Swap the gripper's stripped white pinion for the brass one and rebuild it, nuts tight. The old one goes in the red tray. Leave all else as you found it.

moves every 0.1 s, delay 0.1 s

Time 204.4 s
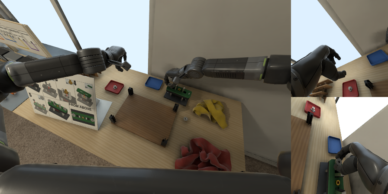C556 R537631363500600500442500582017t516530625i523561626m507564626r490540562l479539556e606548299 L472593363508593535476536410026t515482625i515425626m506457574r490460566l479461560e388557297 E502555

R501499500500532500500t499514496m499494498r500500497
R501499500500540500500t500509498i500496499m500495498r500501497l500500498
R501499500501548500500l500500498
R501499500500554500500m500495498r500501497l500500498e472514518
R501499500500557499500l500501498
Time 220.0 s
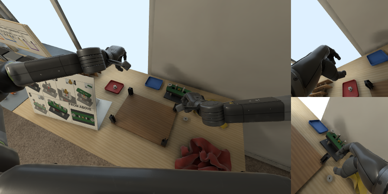C556 R555634322497600509497491600037t514520624i524573625m506573625r490540566l478539560e628555273 L472592363508593535476536410026t515482625i515425626m506457574r490460566l479461560e387557297 E502555

R508520483493478497500e511504477
R504510491496488498500
hold
R500500499
hold
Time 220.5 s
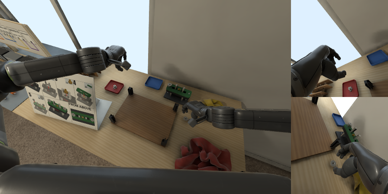C556 R558641316500600500472500596037t514520624i524573625m506573625r490540566l478539560e631556267 L472592363508593535476536410026t515482625i515425626m506457574r490460566l479461560e388557297 E502555

hold
R500510499
R499521498
R499525498
R500519499
R500511500
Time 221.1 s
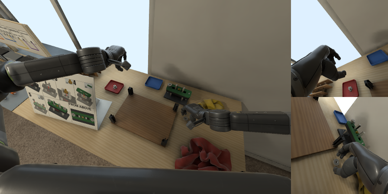C556 R558649315500600500472500596037t514520624i524573625m506573625r490540566l478539560e629561269 L472592363508593535476536410026t515482625i515425626m506457574r490460566l479461560e388557297 E502555

hold
hold
Rt501502500i500497500m500497500
Rt501504500i500495500m500495500
Rm500495500
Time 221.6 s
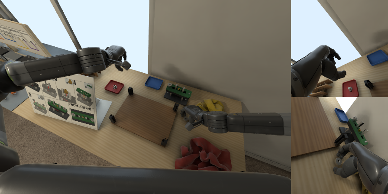C556 R558651315500600500472500596033t515522624i524571625m506570625r490540566l478539560e629562269 L472592363508593535476536410026t515482625i515425626m506457574r490460566l479461560e388557297 E502555

Rt500504500i500495500m500495500
Ri500495500m500495500
Rt500503500i500495500m500495500
Rt500503500i500495500m500495500
Rt500503500i500495500m500495500
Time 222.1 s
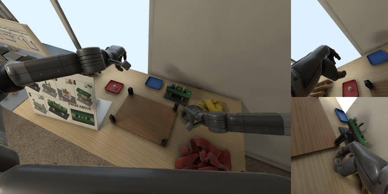C556 R558651315500600500472500596022t515527624i524563625m506563626r490540566l478539560e629562269 L472592363508593535476536410026t515482625i515425626m506457574r490460566l479461560e388557297 E502555

Rt500499500i500495500m500497500
Rt500501500i500499500m500499499
Rt500507499i499498499m500498498r500500499l501500499
Rt501512497i499497498m500496498r500500497l501500497
R499498499t501512497i499496498m500495498
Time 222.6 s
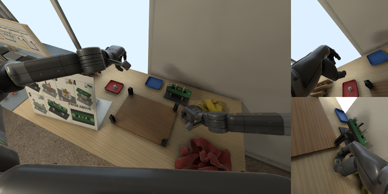C556 R558651315500600500472500596019t515527624i524561625m506562625r490540565l479539559e629562269 L472592363508593535476536410026t515482625i515425626m506457574r490460566l479461560e388557297 E502555

R499490499t501512497i499494498m500494498r500500497
R499481499r500500497l501500497
R500477500
R500480500r500500497e503489496
R500488499r500501497l500500498e501492499
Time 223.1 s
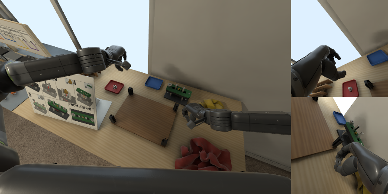C556 R558643315500600500472500596018t515528624i524561625m507561625r490540560l479539555e630558267 L472592363508593535476536410026t515482625i515425626m506457574r490460566l479461560e388557297 E502555

hold
hold
Rr500501498l500501498
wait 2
R499499500r499501499l500501499
hold
R499499500
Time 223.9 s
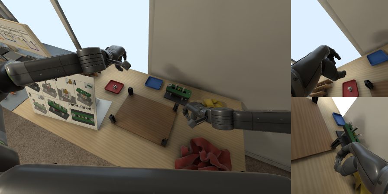C556 R557642315500600500472500596018t515528624i524561625m507561625r490542556l478541551e630557267 L472592363508593535476536410026t515482625i515425626m506457574r490460566l479461560e388557297 E502555

hold
hold
R501488507
R503477516500499500500
R505466525500498500500
R507462531500497500500
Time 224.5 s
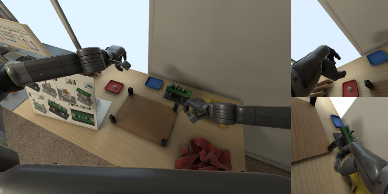C556 R559635321500600500471500596018t515528624i524561625m507561625r490542556l478541551e631553267 L472592363508593535476536410026t515482625i515425626m506457574r490460566l479461560e387557297 E502555

R508466538500497500500e497477507
R510475544500498500500e493479515
R510485549500498500500
R510494548500498500500
R508503536
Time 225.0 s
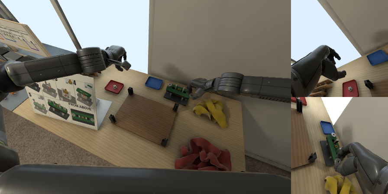C556 R564624343500600500466500594018t515528624i524561625m507561625r490542556l478541551e627544274 L472592363508593535476536410026t515482625i515425626m506457574r490460566l479461560e388557297 E502555

R505507521501499500500
R502506508
R501502501
hold
hold
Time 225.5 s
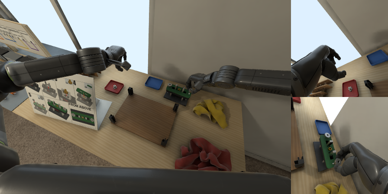C556 R565627349500600500466500594018t515528624i524561625m507561625r490542556l478541551e625544277 L472592363508593535476536410026t515482625i515425626m506457574r490460566l479461560e387557297 E502555

hold
R499502499
R499506498
R499506498
R499504499
R499502499
